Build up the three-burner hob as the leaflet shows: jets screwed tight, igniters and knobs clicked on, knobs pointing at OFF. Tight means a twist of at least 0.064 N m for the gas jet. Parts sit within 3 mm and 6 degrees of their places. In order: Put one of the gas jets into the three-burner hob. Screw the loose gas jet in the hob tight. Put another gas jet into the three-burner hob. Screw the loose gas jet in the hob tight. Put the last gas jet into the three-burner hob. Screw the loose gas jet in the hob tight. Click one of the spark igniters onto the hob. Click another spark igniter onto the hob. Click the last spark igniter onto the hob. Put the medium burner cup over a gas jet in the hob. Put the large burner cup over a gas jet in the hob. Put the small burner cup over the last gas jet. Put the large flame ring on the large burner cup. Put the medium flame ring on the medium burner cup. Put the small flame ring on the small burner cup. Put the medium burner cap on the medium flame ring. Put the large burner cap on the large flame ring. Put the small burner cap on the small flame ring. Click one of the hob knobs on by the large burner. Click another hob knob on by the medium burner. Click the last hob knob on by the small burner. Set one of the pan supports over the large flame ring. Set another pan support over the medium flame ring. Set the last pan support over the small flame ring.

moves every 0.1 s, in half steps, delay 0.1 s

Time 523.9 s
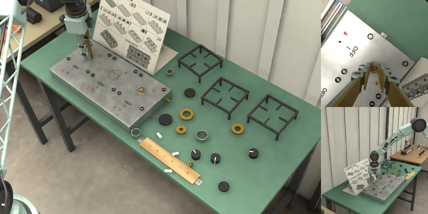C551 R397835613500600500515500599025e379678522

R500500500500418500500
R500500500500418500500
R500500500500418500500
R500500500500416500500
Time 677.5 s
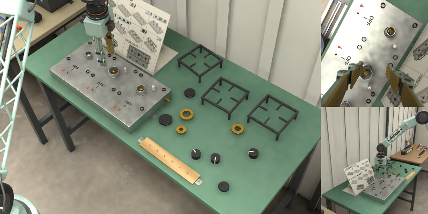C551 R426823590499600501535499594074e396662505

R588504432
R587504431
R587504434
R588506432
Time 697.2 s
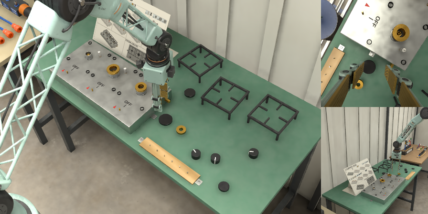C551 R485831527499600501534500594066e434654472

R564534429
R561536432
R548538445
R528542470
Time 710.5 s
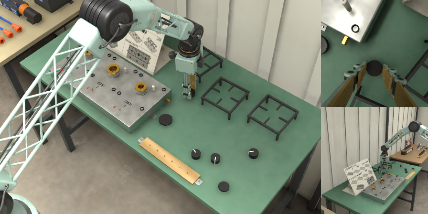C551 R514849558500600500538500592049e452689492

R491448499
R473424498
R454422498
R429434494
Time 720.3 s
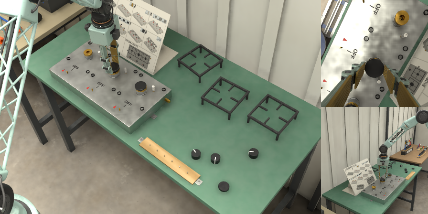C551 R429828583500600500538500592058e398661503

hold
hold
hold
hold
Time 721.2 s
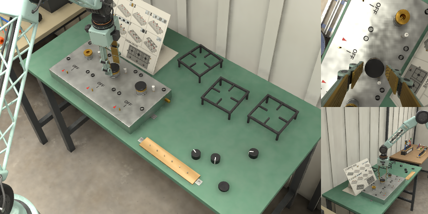C551 R429829583500600500538500592070e398662504

R502454497
R514436481500500500496
R534438455
R553462432
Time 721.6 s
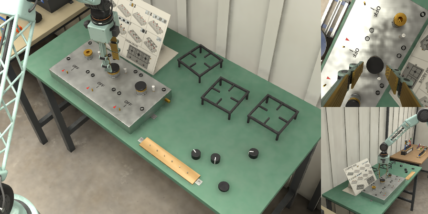C551 R430821581500600500538500592070e397657500

R565490418
R568512412
R569520411
R567516410498498499500
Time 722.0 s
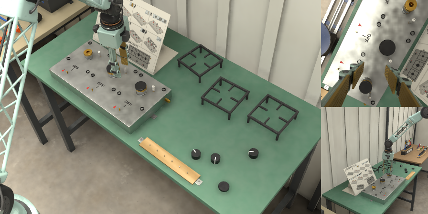C551 R443817565500600501538499592066e404650489

R569516411
R569518411
R568518412
R566518411
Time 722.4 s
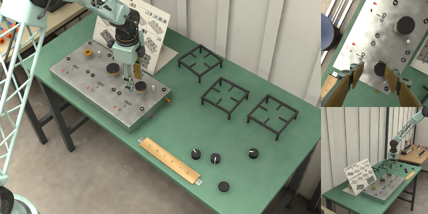C551 R457821546499600502537499593066e414648480

R566516411
R568516412497498498500
R568516412
R569518411
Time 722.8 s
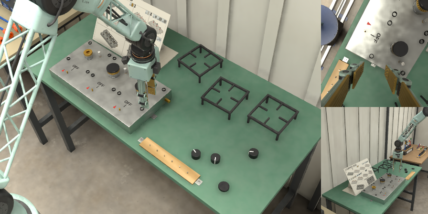C551 R472824527499600501537499593066e425647471

R569518411
R568518412
R568516412
R568516412
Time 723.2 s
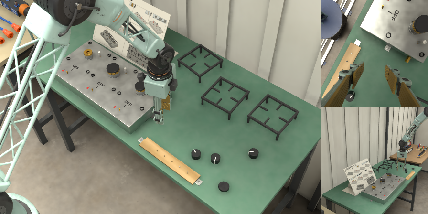C551 R487828508499600501536499593066e436648461

R568518412
R568518412497498498500
R569518411
R568518412
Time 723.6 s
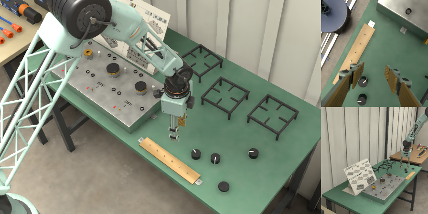C551 R501832489499600501536499593066e446650451

R568518412
R568516412
R569518411
R569518411
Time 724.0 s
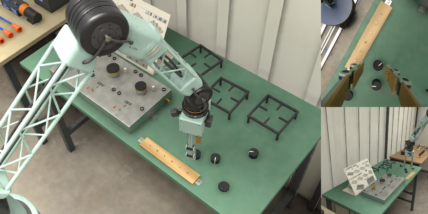C551 R516836470499600501535499594066e457654440

R570518412
R568516412
R566516416498498496500
R556520428
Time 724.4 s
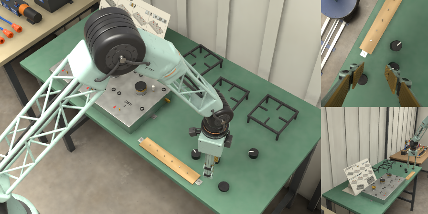C551 R530839451499600501535499594066e467658428

R540528450
R524526472497500498500
R509514489
hold
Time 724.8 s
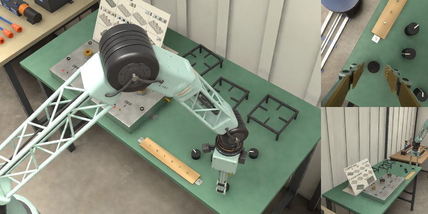C551 R540844439499600501534499594066e474664421

hold
hold
R500516500500500500490
R499530502
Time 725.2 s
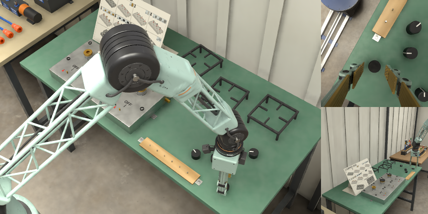C551 R540845439500600500534500594066e474664421

R499526502
R499508502
hold
R503500499500500500460
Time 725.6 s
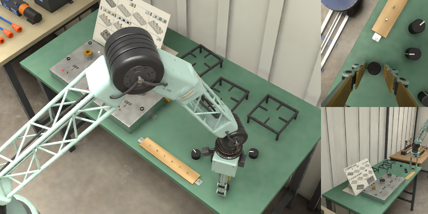C551 R539849439499600500534500594056e476667422

R500500500500500500460
R500500500500500500460
R500500500500500500490
R500500500500500500490
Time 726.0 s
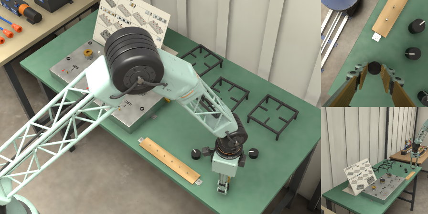C551 R540849439500600500534500594040e476667422

R500500500500500500490
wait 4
R494472506
R484448514500498500500
R456448537498494499500
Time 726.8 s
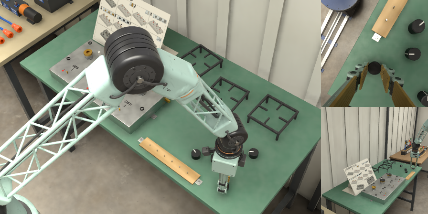C551 R539847439499600500534500594040e475665422

R432470561500488500500
R419482575499484502500
R416484575499484502500
R418488576501486503500
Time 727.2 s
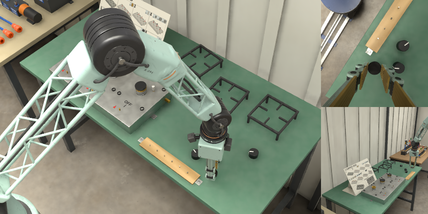C551 R527839451501600499527500596040e464656429

R418488576502486504500
R420486577502484504500
R420488577502484504500
R419488579502486504500
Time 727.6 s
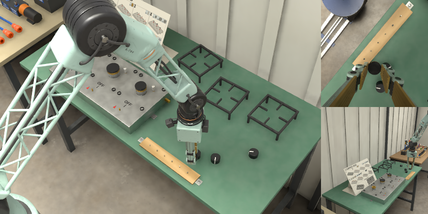C551 R509836467502600499516500599040e453651440

R420488580502486504500
R422488581502484504500
R422488581501484506500
R423486584502486504500
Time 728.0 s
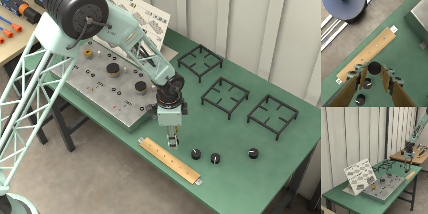C551 R492834484502600499505501600040e442647451

R424488585502486504500
R424488585501484503500
R426488586502484504500
R426488586502484504500
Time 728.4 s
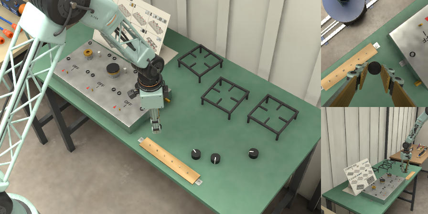C551 R475831501501600499494501600040e431645462

R428488587503486502500
R430488588503486502500
R430486588502484504500
R431488589502484504500
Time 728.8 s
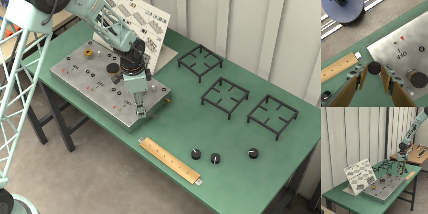C551 R460828520501600499483501599040e419644471

R430488591502486504500
R430488591503486502500
R433488590503484502500
R436488592503484502500
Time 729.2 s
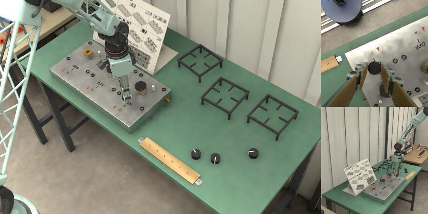C551 R445825539501600499472502596040e408645480

R435488594502486504500
R435488594503486502500
R437488595503484502500
R437488595503484502500
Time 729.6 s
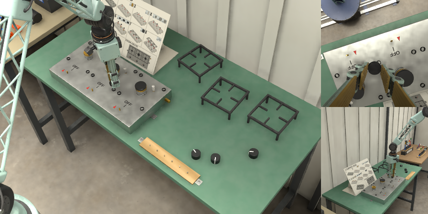C551 R431823558501600499462502592040e399648489

R439488596503484502500
R439488596503484502500
R442488596503486502500
R443490597503486502500
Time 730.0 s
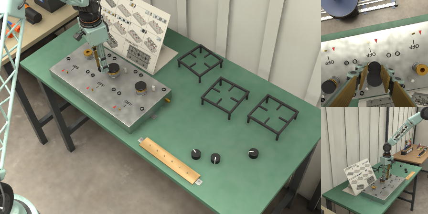C551 R417820578500600499451501587040e390654499

R443488597503486502500
R443490597504484500500
R444492595504484500500
R453508581504488500500
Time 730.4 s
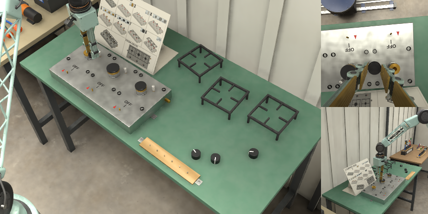C551 R405818599500600498442501581040e382662509

R464528562503492502500
R480542537
R493542515504498500500
R501528503
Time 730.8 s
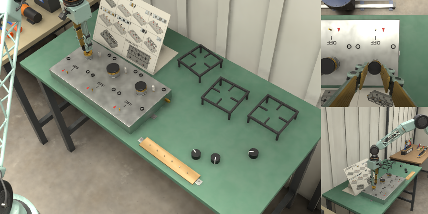C551 R397822612500600498436501577040e378672518

hold
R501498498
hold
hold
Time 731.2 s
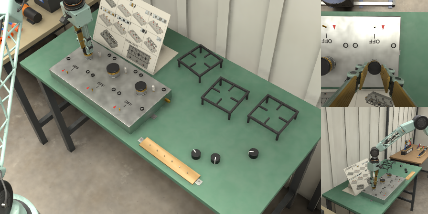C551 R397826613500600500436500577040e378672518

hold
R502506501499500502500
R502512501
R502514501499500502500
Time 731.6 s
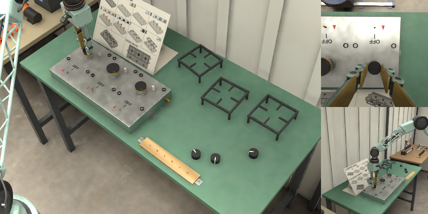C551 R397826613500600500436500577040e378673519

R500510500
hold
R500502500
hold
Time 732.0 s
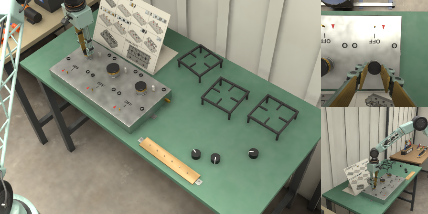C551 R397828613499600500436500577040e379674519

hold
R500502500500500500512
hold
hold
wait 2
